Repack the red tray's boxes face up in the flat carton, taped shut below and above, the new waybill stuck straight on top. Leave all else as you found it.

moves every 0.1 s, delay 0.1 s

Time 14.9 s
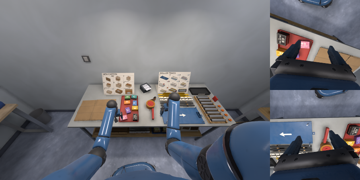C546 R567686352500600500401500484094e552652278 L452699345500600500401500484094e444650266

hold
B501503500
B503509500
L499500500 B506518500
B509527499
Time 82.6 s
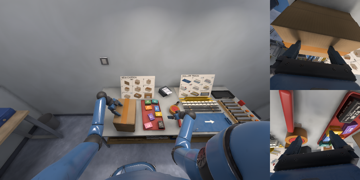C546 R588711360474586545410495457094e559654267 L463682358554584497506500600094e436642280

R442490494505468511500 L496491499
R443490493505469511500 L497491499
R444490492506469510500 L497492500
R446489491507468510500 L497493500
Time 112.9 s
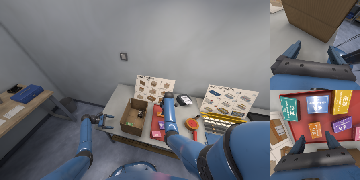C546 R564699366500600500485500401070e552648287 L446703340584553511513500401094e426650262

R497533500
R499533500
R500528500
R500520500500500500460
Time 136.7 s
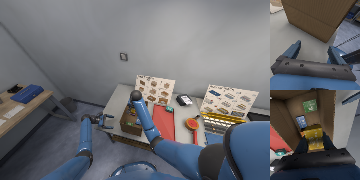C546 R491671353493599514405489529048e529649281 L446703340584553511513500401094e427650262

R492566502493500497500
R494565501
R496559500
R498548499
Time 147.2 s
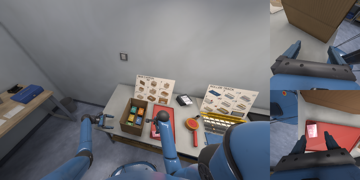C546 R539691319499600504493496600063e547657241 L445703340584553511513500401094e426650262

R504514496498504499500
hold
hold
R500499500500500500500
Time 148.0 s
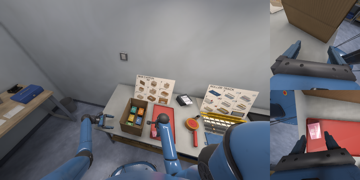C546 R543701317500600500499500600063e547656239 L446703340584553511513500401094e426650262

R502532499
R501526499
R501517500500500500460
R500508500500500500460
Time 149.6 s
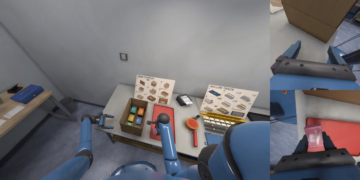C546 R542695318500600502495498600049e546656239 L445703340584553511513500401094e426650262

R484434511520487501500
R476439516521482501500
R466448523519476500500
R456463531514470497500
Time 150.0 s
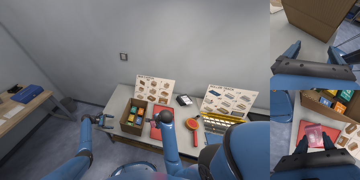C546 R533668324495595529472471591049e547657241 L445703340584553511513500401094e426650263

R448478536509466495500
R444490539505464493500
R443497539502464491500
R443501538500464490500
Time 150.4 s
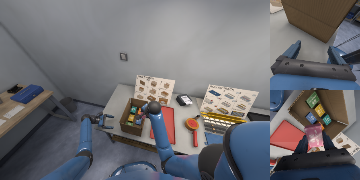C546 R511660339487593535429466562049e542656258 L445703340584553511513500401094e426650262

R448512534495468489500
R460532524487477489500
R472550515482487489500
R482561509482494490500
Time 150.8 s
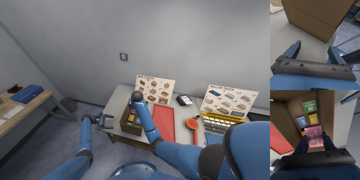C546 R491669352491598517406486530049e531650278 L446703340584553511513500401094e426650262

R490564504486498492500
R495559501493500496500
R498550499
R500538499
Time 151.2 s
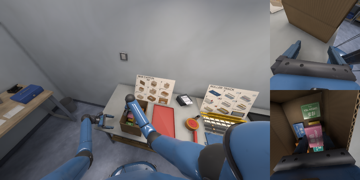C546 R486696354501600500404501528049e525646285 L446703339584553511513500401094e426650262

R501526499500501501510
R501513499
R501504499500500500500
hold
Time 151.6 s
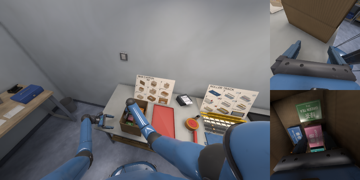C546 R486705354500600500404500529059e526647285 L446703340584553511513500401094e426650262

R500500500
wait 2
R500493500 L501498499506507502500
R500486500 L501497498513514503500
R501481500 L501497497518520504500
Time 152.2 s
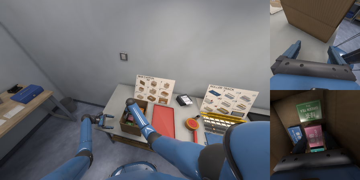C546 R486704354500600500404500529059e526647285 L446703339584554510509504400094e426650263

R501478499 L502496496521523505500
R501474499 L502495496522524506500
R502471499 L501496496522524506500
R504470499 L501496497522524505500
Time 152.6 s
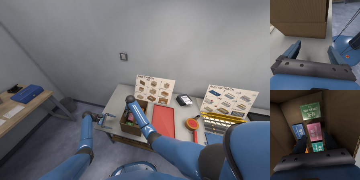C546 R487694354500600500404500529059e526647285 L446701338581558499475533409094e426649265

R505471499500500500500 L501496497522525505500
R505471499504500502500 L501496497522525506500
R505471499507500504500 L501496498522524506500
R505471498509500505500 L501497497522524505500
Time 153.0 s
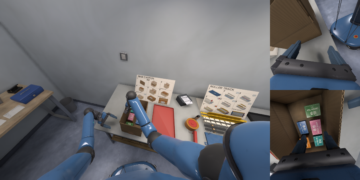C546 R488681354498600503404498529059e526647285 L447700337574567491443556440094e428649267

R506471499511499505483 L501497497522524505500
R508472502511495504500 L501496498522524506500
R509475507510491503500 L500496499522524506500
R510482511507488500500 L500497499522524505500
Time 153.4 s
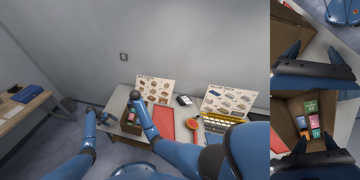C546 R491668354491598518404486524059e529649281 L447698336564576490423563486094e430650265

R510490513504486497500 L501497499522524505500
R510495514502485496500 L501495500522525505500
R509498514501485496500 L501494501521525506500
R509499514501485496500 L501494501520525506500
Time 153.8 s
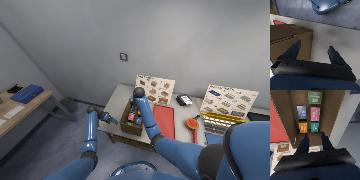C546 R496663359489597523401488503042e530648283 L447697335555583495423553536094e433651261

R509499514501485496500 L502492501520526505500
R509499514500485496500 L503490501520526505500
R509500513500484496500 L503490502519526506500
R509500513500484497500 L503489503518527507500
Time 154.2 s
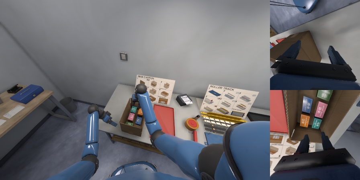C546 R499663365489597521402494480042e531646289 L448693336547588502442529576094e435653257

R509500514499485497500 L503487503518528507500
R509500514499485497500 L503486503517528507500
R509499514499485498500 L503486504516528507500
R509499513499484498500 L504485504516528507500
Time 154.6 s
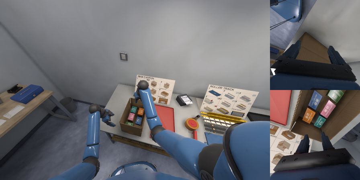C546 R503663371489598517410498457042e531643294 L449688337539592509478500597094e436653255

R509499513499484498500 L504484504516528507500
R509499513499484498500 L504484504516528507500
R509500513498485499500 L504484505517528507500
R509500514498484499500 L505484505517528507500
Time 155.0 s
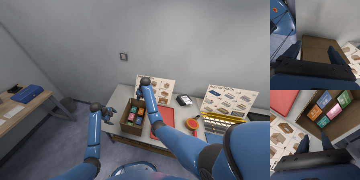C546 R508663377488599512423499436042e532639300 L451681339534593516521476595094e437653255

R509499514498484499500 L506484504516527507500
R509499513499484500500 L507483504517528506500
R509500513501484500500 L509482504517528506500
R509500513502485500500 L511481504517527506500
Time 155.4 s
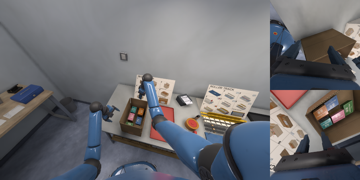C546 R511663383487599506441497419042e534634307 L453674341534591525561459568094e438654254

R508499512502486501500 L513480503518527505500
R507499511501487501500 L514480502518528504500
R507500509501489501500 L515479502517527504500
R505500508502490501500 L515481502515523503500
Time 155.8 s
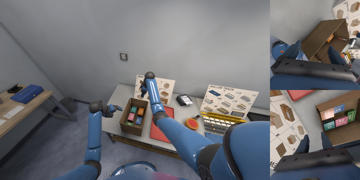C546 R515663389485599505460499408042e536631311 L459665343539586534584452525094e439654253

R504499507501492500500 L513485501511518502500
R503499504501496500500 L508491500506510501500
hold
R500500499500500500500
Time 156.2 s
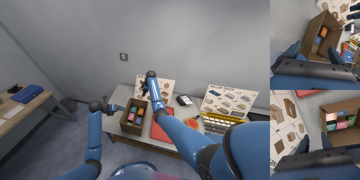C546 R517663392483598505471500404042e537629313 L464659343545581537588454493094e439654254

hold
hold
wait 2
L499501500
hold
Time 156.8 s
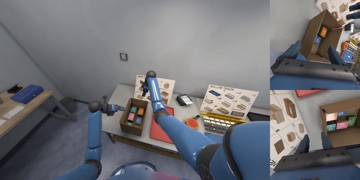C546 R517663392483598505471500404042e537629313 L464659343545581537588454493094e439654254

hold
hold
B496502500
B486507500
B475512500
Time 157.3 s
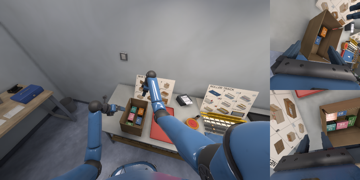C546 R517663391483598505471500404042e537629312 L464659343545581537588454493094e439654253

B471513500
B477510501
L500498497501500500500 B489505501
R502503505
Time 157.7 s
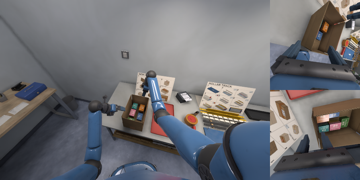C546 R517662392483598505471500404042e538629315 L464659344546581537588454493094e440654256

hold
hold
hold
hold
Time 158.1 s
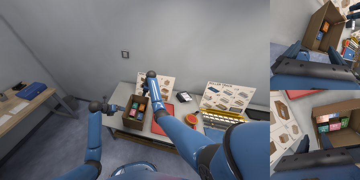C546 R517664391483598504471499404042e537629311 L464660343545581537588454493094e438654251

L498496492
hold
hold
hold
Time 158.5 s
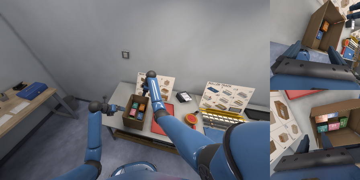C546 R517662392483598505471500404042e538629315 L464659344545581538588454493094e440654256

L504502503495494500500
L507502499491487501500
L510502496487482501500
L511502497484478501500
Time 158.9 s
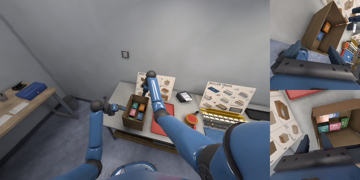C546 R517663391483598505471500404042e537629312 L465660343541584535589454505094e440653254

L513503498483476501500
L514504499483475501500
L515503499485475500500
L516502498489474498500
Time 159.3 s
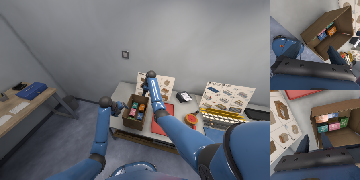C546 R517663392483598505471500404042e537629314 L471661343529592526580462546094e444651262

L516501497491474496500
L516500497492474495500
L517500498492475494500
L517500499492477493500
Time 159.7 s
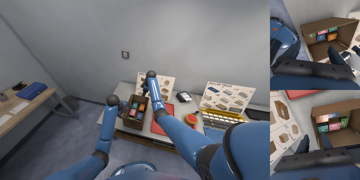C546 R517663392483598505471500404042e537629313 L478662342524595522553468578094e448650264

L514500500493482494500
L510500500494487495500
L505500499497492497500
hold
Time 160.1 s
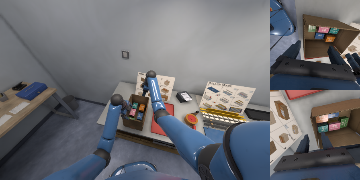C546 R517663392483598505471500404042e537629313 L484662341527595519526474593094e450649265

L500499499
hold
hold
hold
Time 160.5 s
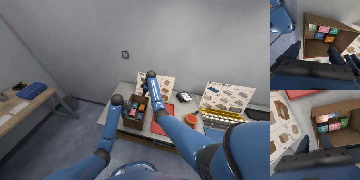C546 R517663392483598505471500404042e537629313 L485662341527594519523474594094e450649265

R501513499 L500512501495501502500
R501525498 L500524502491502504500
R502531498 L500528503490502505500
R501528498 L500525505490502505500
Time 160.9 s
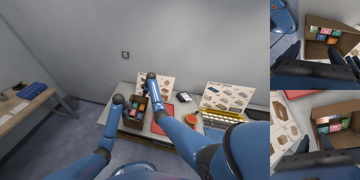C546 R517668391483598505471500404042e537631312 L485667342524596512525482595094e451649267

R498517491 L502514508493501504500
R495506483 L503504512496501502500
R493502477 L504500515496501502500
R493505474 L505501517495501502500
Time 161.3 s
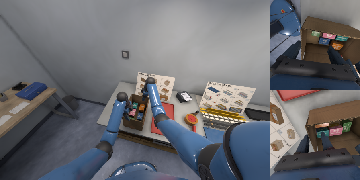C546 R516676387483598505471500404042e537635307 L485674345519598500528494596094e453645273

R492511474 L507504521496501501500
R492516474 L508507524
R493521477 L507511523
R494523482 L507514522
